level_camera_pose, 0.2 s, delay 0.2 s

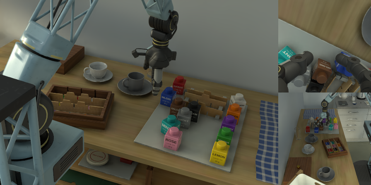R 111 704 1201, -2 100 4, -4 -4 100, 43, tips 0 -34 176, 30 123 158, 0 32 178, -30 124 157. Base. Camera 849, 4 53 85, 100 -7 0
R528676550498600504496496600043t500500500i500500500m500500500r500500500 B500500500

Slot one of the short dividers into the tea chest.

R557677547500600500490500600043i500502498m500501500
